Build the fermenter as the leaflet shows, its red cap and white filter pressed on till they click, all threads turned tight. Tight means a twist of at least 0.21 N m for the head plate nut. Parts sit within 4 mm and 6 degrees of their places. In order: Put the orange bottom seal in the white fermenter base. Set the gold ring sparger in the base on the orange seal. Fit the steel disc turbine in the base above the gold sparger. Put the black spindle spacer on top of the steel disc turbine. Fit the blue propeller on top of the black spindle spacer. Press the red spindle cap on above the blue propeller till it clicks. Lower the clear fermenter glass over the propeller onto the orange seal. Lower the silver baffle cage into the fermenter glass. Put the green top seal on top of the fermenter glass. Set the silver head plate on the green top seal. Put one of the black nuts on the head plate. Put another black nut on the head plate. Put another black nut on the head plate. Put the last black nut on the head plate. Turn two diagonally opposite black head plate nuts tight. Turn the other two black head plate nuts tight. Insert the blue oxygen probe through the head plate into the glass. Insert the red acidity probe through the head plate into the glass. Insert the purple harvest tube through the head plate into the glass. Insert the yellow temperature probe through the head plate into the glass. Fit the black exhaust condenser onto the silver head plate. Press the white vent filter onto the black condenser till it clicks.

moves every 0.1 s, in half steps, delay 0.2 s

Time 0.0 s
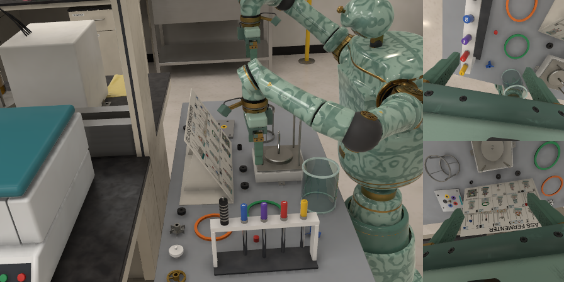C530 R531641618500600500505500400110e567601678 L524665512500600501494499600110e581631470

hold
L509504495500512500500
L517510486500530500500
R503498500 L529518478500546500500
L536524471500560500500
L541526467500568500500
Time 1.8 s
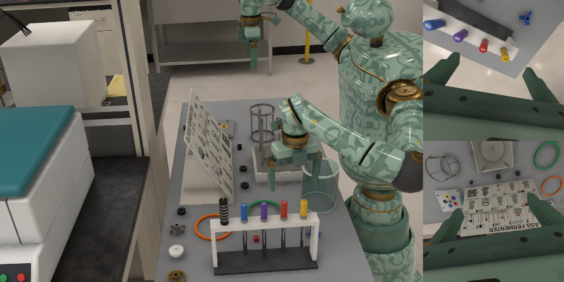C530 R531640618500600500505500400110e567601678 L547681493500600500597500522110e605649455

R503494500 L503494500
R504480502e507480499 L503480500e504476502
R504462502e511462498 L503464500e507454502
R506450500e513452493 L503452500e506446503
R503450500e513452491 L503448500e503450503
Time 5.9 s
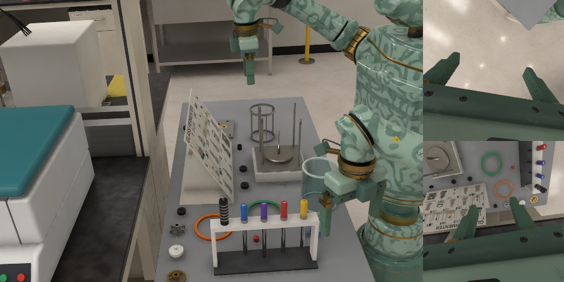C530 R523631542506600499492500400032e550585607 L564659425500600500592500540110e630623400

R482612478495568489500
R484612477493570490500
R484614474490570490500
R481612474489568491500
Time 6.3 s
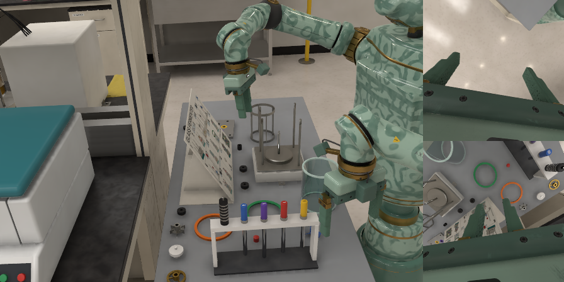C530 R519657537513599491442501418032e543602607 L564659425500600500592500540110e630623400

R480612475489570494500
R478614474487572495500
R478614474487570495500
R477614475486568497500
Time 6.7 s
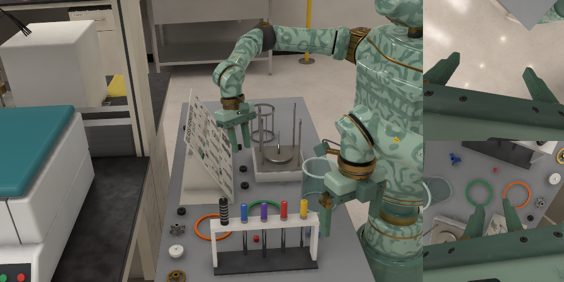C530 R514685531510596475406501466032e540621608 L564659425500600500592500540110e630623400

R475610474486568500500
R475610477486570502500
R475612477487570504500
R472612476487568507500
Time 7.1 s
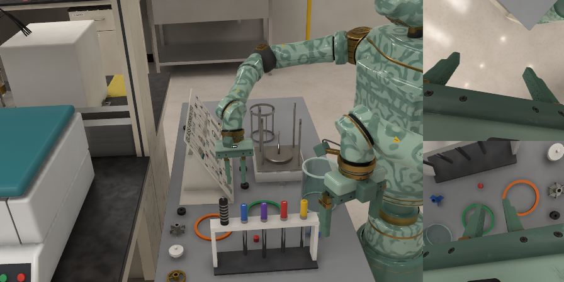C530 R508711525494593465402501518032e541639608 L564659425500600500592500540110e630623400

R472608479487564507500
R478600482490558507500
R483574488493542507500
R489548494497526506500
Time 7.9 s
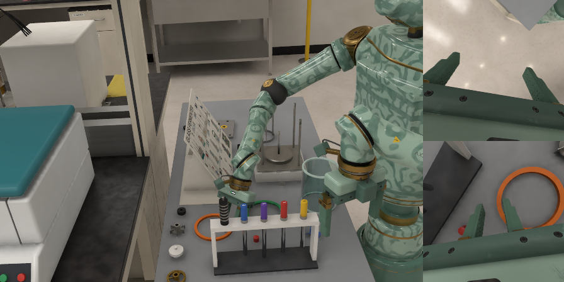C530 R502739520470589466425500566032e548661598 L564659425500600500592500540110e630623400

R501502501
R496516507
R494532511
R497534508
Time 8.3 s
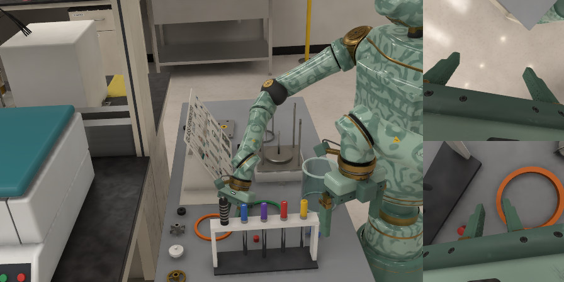C530 R502741521470589466425500566032e549662598 L564659425500600500592500540110e630623400

R498530504
R501518501
hold
hold
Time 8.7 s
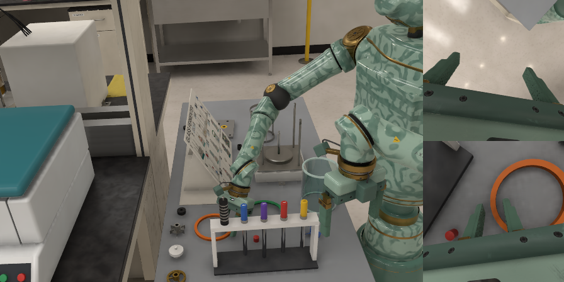C530 R501747522470589466425500566032e550665596 L564659425500600500592500540110e630623400

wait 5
R500498500500500500468
hold
hold
hold
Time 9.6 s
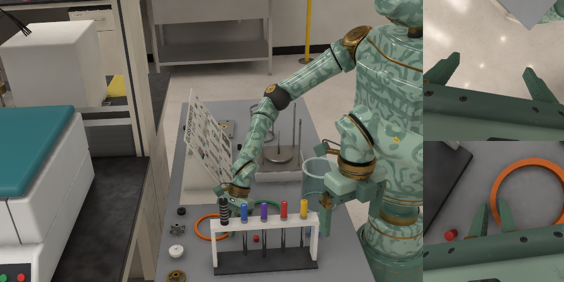C530 R501747522470589466425500566007e550665596 L564659425500600500592500540110e630623400

R501486501
R501464501
R499442501
R500424500
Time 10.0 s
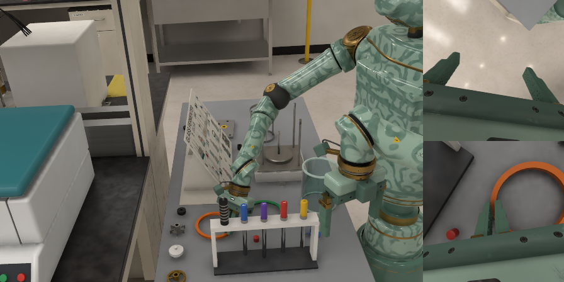C530 R501743522470589466425500566006e549663598 L564659425500600500592500540110e630623400

R501412501
R501408501
R500408500
R500408500
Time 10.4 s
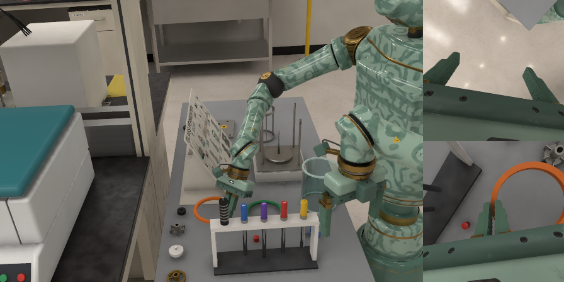C530 R501722523470589466425500566006e545654604 L564659425500600500592500540110e630623400

R500410500
R500408500
R500408500
R500410500
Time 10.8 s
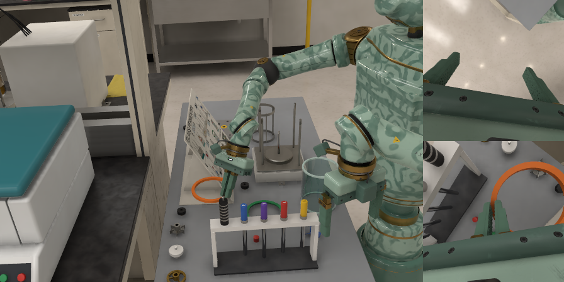C530 R501705523470589466425500566006e542643608 L564659425500600500592500540110e630623400

R500410500
R500412500
R500420500
R500438500
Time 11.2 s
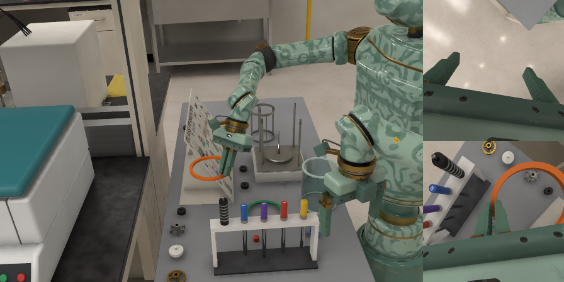C530 R501683523470589466425500566006e540632610 L564659425500600500592500540110e630623400

R500460500
R500482500
hold
hold
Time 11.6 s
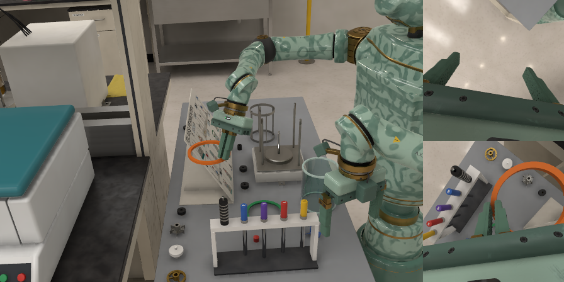C530 R501676522470589466425501566006e540627610 L564659425500600500592500540110e630623400

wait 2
B500500497
B500499490
B500499479
B500499468
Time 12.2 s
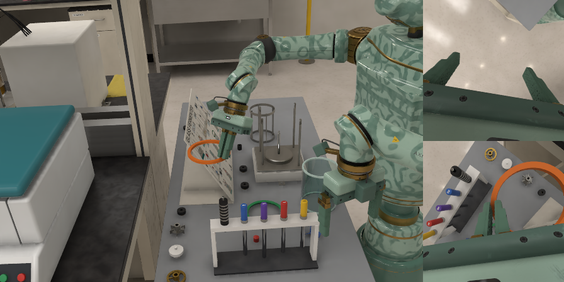C530 R501676525470589466426500568006e541627611 L562659427500600500592500538110e628623401

B501499457
B501499448
B500498441
B500498435
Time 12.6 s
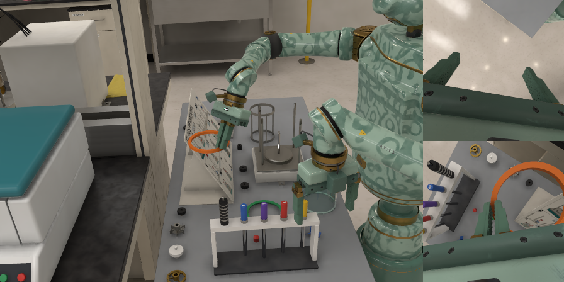C530 R500676543466589470435501576006e551627624 L548659438500600500596500527110e610623404

B501498428
B501498425
B500497424
B500497424
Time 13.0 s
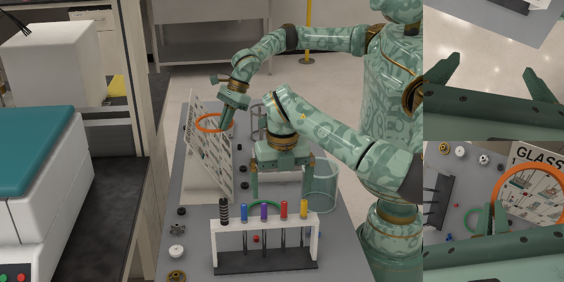C530 R504676575460589478453501588006e571627643 L529659462500600500600500505110e582623415

B501498425
B501498429
B500498433
B500498440
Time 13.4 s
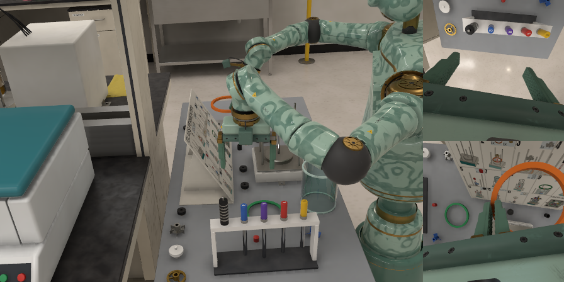C530 R515676607456589488475501597006e596627658 L514659491500600500598500482110e554623434

B500498447
B501499458
B501499467
B500499477
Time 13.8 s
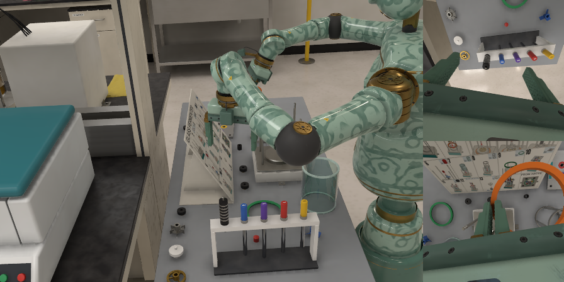C530 R529676629455589496492501600006e616627664 L507659516500600500594500465110e538623450

B500500489
hold
hold
hold
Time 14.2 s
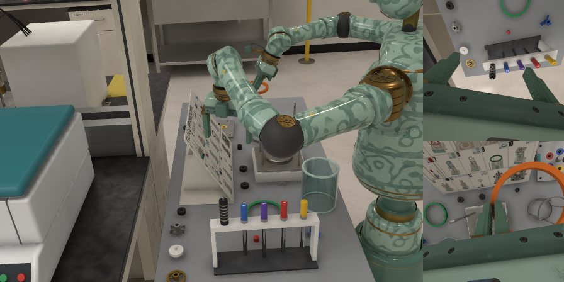C530 R532676633455589497495501600006e622627665 L506659520500600500593500462110e534623455

hold
hold
hold
hold
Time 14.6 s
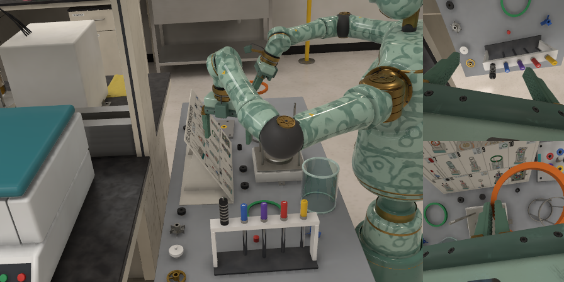C530 R532676633455589497495501600006e622627665 L506659520500600500593500462110e534623455

R515494486500490500500
R532490473501478501500
R554494455500464503500
R571502439499452501500
R583508428499444501500
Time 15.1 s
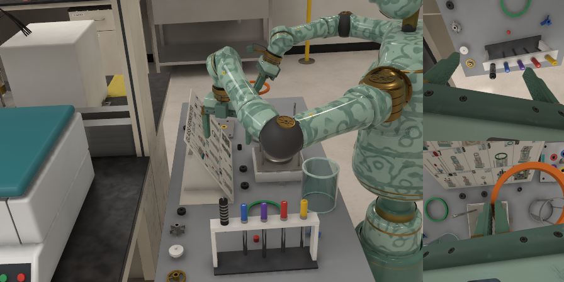C530 R536675628454589493484500599006e626627668 L506659520500600500593500462110e534623455

R587510424499440501500
R586512428499442501500
R577514436497450503500
R558514451499462501500
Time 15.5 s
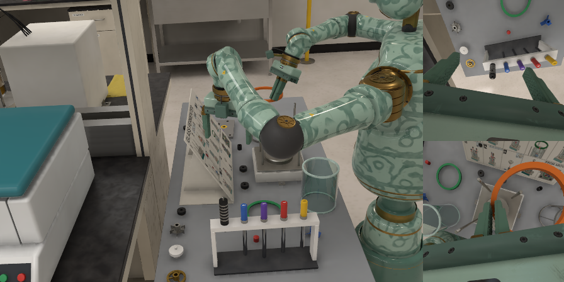C530 R554677613460588474444499583006e634629672 L506659520500600500593500462110e534623455

R535512470499476499500
R519506485499488499500
hold
hold
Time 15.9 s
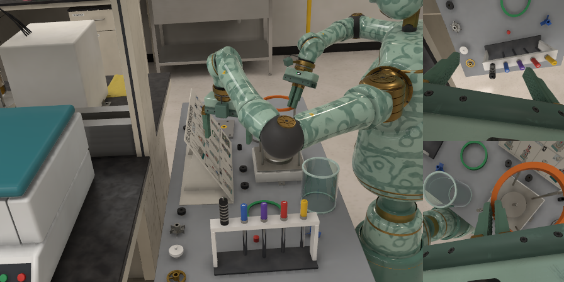C530 R565680603468587464426500567006e636631672 L506659520500600500593500462110e534623455

R500500500
hold
hold
hold
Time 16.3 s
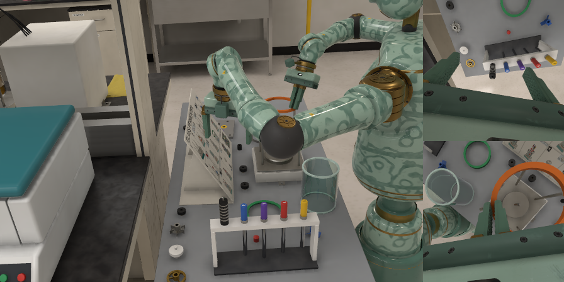C530 R565680603468587464425500566006e636631672 L506659520500600500593500462110e534623455

R501520501
R498544504
R497568503
R499582501
R501590499
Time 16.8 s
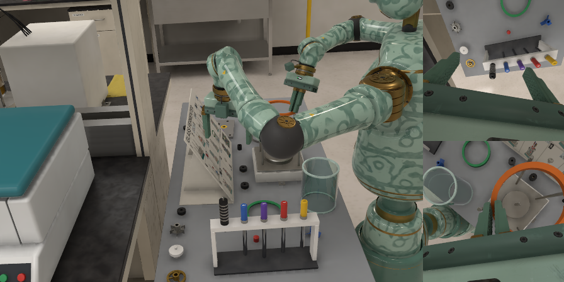C530 R565686604468587464425500566006e636636672 L506659520500600500593500462110e534623455

R503590500
R503592500
R503590500e498540486
R501580499
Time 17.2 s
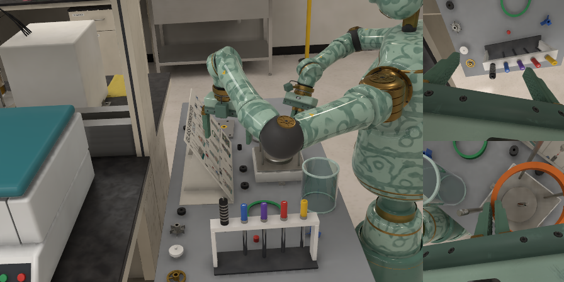C530 R565707604468587463425500566006e637647669 L506659520500600500593500462110e534623455

R500566500
R501548501
R500534500
R501528499
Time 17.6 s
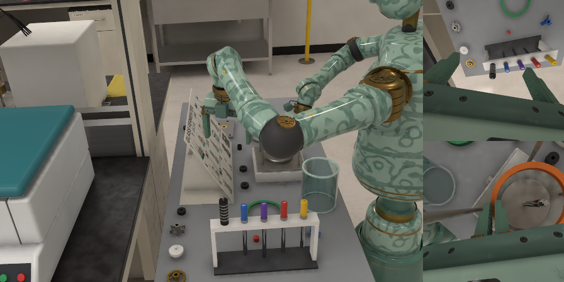C530 R565724604468587463425500566006e636654666 L506659520500600500593500462110e534623455

R501524501
R500514500
R500504500
hold
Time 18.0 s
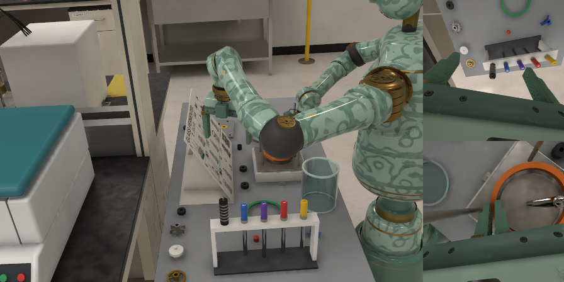C530 R565730604468587464425500566006e636657665 L506659520500600500593500462110e534623455

hold
R501498499500500500516 L500500500500500500460
L500500500500500500460
L501498499500500500460
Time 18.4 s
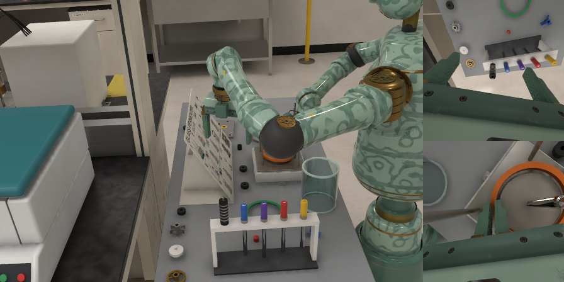C530 R565730604468587464425500566022e636657665 L506659520500600500593500462098e534623455

L501498499500500500475
hold
hold
R501486501 L495504494499506501500
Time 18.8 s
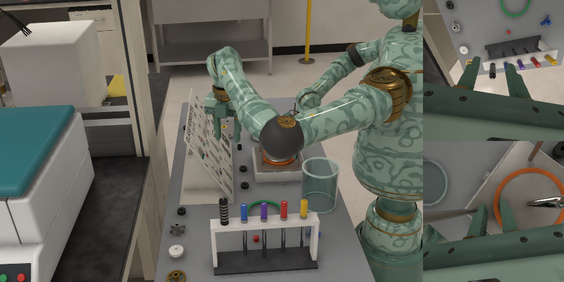C530 R565730604468587464425500566022e636657665 L506659520500600500593500462045e534623455

R501464501 L484512482496516501500
R500436500 L469528466493530504500
R501410501501500499500 L452550452491544505500
R504392507 L440568441488554508500
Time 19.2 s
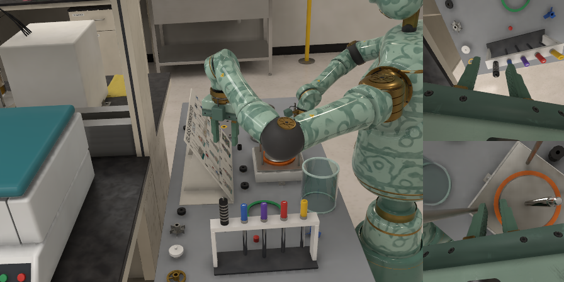C530 R565722604468587464425500566022e637653667 L502662516498600497587500451045e535625454

R509384516503502497500 L436576437488558511500
R519382529504504496500 L434580438490560512500
R528392545507506493500 L437580441493558512500
R539400562509508489500 L438586443494556514500
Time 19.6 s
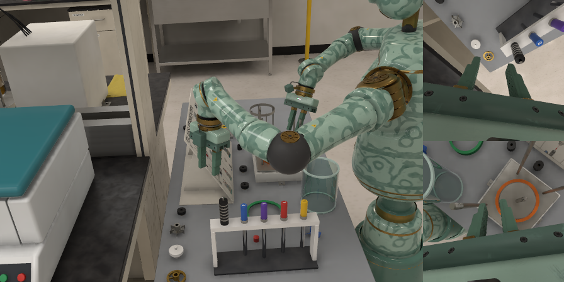C530 R568694609468589467427499568022e639639672 L486682501488599492554500416045e538632450

R549414575510510488500 L439590447494554514500
R555430588513512485500 L444594451497550514500
R561446597515514483500 L450596459500546514500
R565456601515516483500e575458507 L456600462498542513500
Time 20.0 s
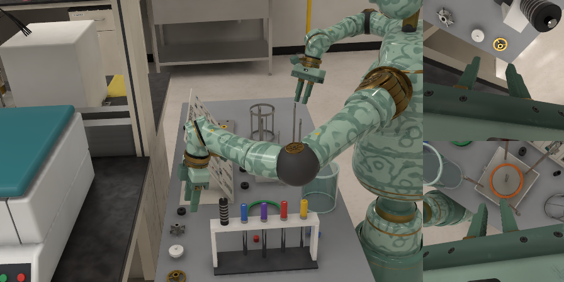C530 R578678624474594476432499573022e652626677 L475700491478597495521500402045e542637447

R566464605513516482500e576464502 L460604466500538511500
R567468607515514481500 L463602469501532510500
R570472610515516478500 L467600473501530510500
R569480605513516479500 L475582479501522507500
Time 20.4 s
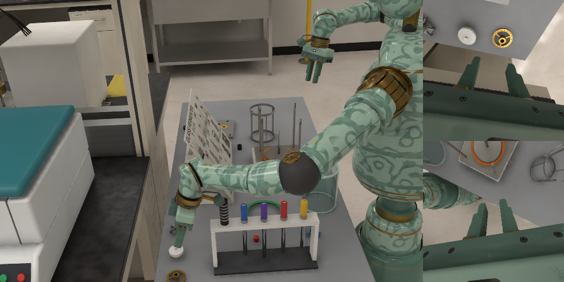C530 R594669649485598490442499582022e669618678 L464725483469595503490500401045e542645449

R567486604512514481500 L483560485503514506500
R558492585510512482500 L492534494501508504500
R543498564509510486500 L497514500
R526500539506506492500 L500504500
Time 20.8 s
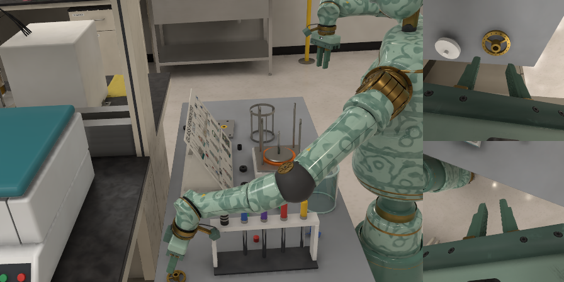C530 R606666667496600497450500587022e679617676 L461736480467594507480500402045e541653454

hold
R503500503
hold
hold
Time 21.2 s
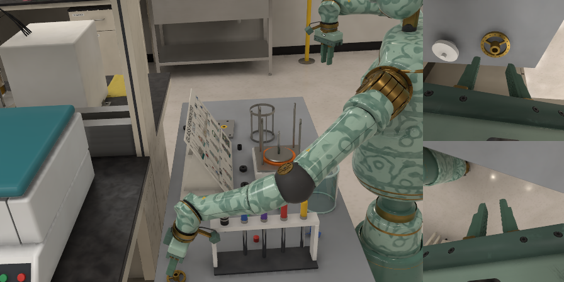C530 R609666672500600500452500588022e681617676 L461737480467594507480500402045e541653455

L504518502
L508536503
L507538502
L503532500
L500518500
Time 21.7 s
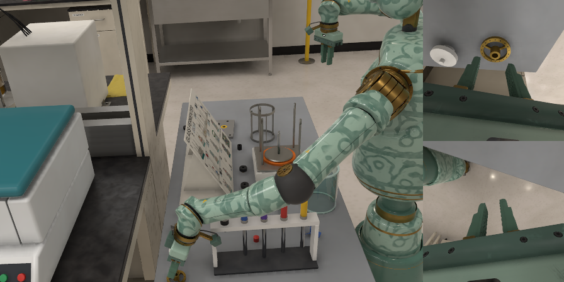C530 R609666672500600500452500588022e681617676 L462742480467594507480500402045e541656457

L500504500
hold
hold
L501500499500498500460
L501500499500498500460
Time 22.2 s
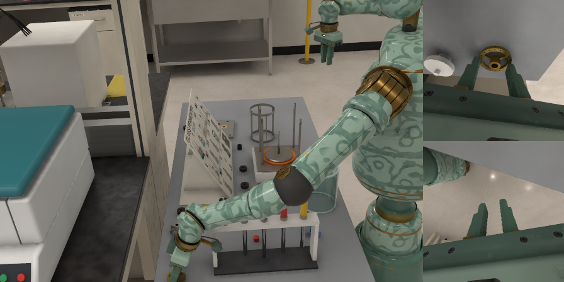C530 R609666672500600500452500588022e681617676 L462746480467594507480500402045e541658458

L500498500500500500467
L500498500
L500494500
L500476500
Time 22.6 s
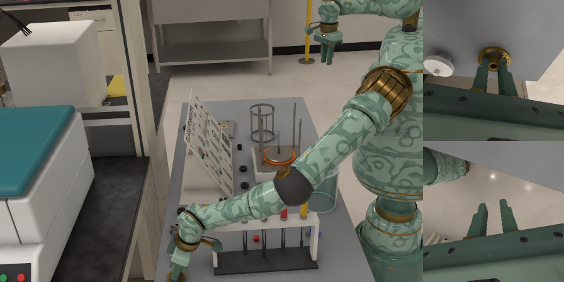C530 R609666672500600500452500588022e681617676 L462746480467594507481500402017e541658458

L500450500
L503420503
L504398507501502501500
L515390522500506500500
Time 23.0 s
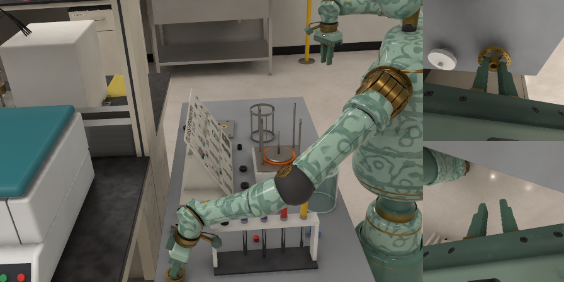C530 R609666672500600500452500588022e681617676 L462735480466594506481500402017e542651453

L527390538501510499500
L539402559501516499500
L550416577501520499500
L558434588501522499500
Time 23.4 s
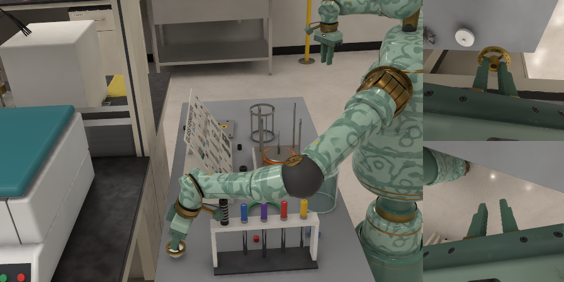C530 R609666672500600500452500588022e681617676 L468712488466594509473500404017e544640444

L563448594500524497500
L568458598499526499500e488496511
L569466603500526500500
L570470604501526499500
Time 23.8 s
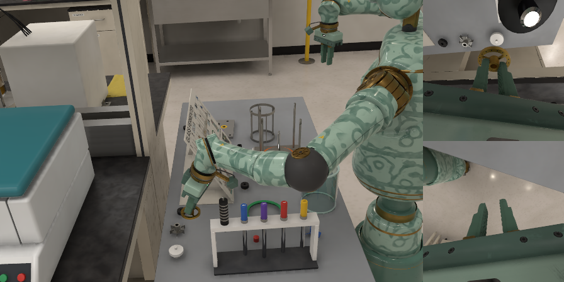C530 R609666672500600500452500588022e681617676 L480701505469594514459500409017e544637444

L572470606501528499500
L569470603501528499500
L570470601501526499500
L569470600501526499500
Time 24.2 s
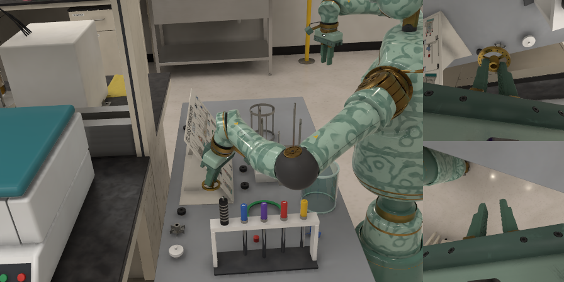C530 R609666672500600500452500588022e681617676 L497693531472594521439500421017e539641452

L569470600500526500500
L570470601500526500500
L570470601501526499500
L568470598501526499500
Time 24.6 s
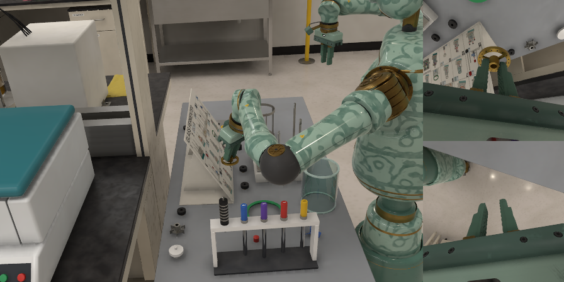C530 R609666672500600500452500588022e681617676 L511687550476594525426499433017e531645467

L569470600500526500500
L569470600500526500500
L570468598501526499500
L570470598501524499500
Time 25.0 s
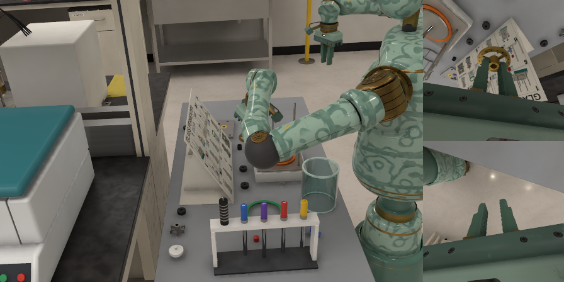C530 R609666672500600500452500588022e681617676 L528680575483594529413499451017e525645489

L570474598503526500500
L570484601503526500500
L569498597500526500500
L565526590500524500500
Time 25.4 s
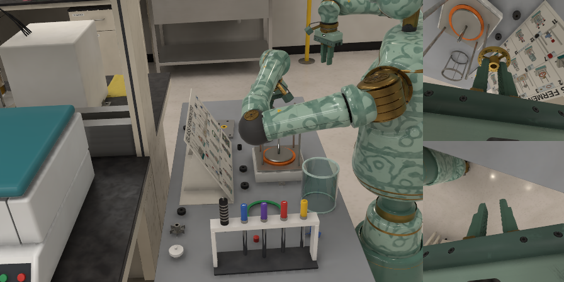C530 R609666672500600500452500588022e681617676 L542675595488594532406500467017e526643514

L557556578503520500500
L537582551503514500500
L518594525501508499500
L507582507
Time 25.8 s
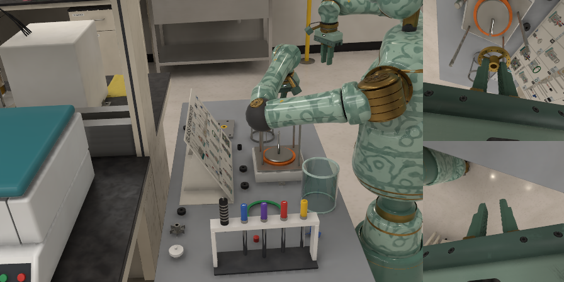C530 R610666672500600500452500588022e681617676 L555684614494594533401499483017e534651530

L501556499503500500500
L499530496
hold
hold
